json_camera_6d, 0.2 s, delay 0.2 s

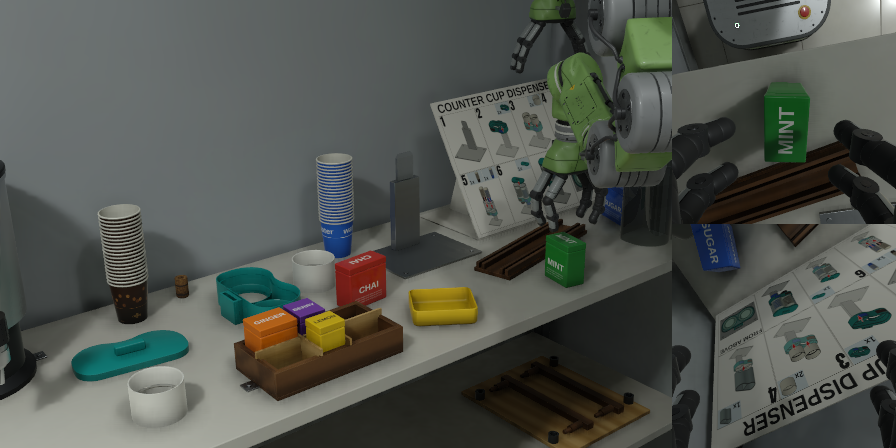R 462 -347 1995, 4 94 35, -99 8 -11, 126, tips 18 -74 147, 18 74 147, -18 74 147, -18 -74 147. L 420 -12 1676, 4 93 36, -91 18 -36, 69, tips 19 42 146, 18 -42 147, -18 -42 147, -18 42 147. Base. Camera 718, -4 -94 -35
{"right": {"position": [0.462, -0.347, 1.995], "rotation": [0.132, 0.343, -0.930, -0.990, 0.083, -0.110], "gripper": 0.126, "thumb": [0.018, -0.074, 0.147], "index": [0.018, 0.074, 0.147], "middle": [-0.018, 0.074, 0.147], "ring": [-0.018, -0.074, 0.147]}, "left": {"position": [0.420, -0.012, 1.676], "rotation": [0.402, 0.312, -0.861, -0.915, 0.175, -0.364], "gripper": 0.069, "thumb": [0.019, 0.042, 0.146], "index": [0.018, -0.042, 0.147], "middle": [-0.018, -0.042, 0.147], "ring": [-0.018, 0.042, 0.147]}, "base": [0.000, 0.000, 0.000]}

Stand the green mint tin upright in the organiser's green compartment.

{"right": {"position": [0.462, -0.347, 1.995], "rotation": [0.132, 0.343, -0.930, -0.990, 0.083, -0.110], "gripper": 0.126, "thumb": [0.018, -0.074, 0.147], "index": [0.018, 0.074, 0.147], "middle": [-0.018, 0.074, 0.147], "ring": [-0.018, -0.074, 0.147]}, "left": {"position": [0.418, 0.001, 1.679], "rotation": [0.403, 0.307, -0.862, -0.915, 0.176, -0.364], "gripper": 0.060, "thumb": [0.019, 0.037, 0.146], "index": [0.018, -0.037, 0.147], "middle": [-0.018, -0.037, 0.147], "ring": [-0.018, 0.037, 0.147]}, "base": [0.000, 0.000, 0.000]}
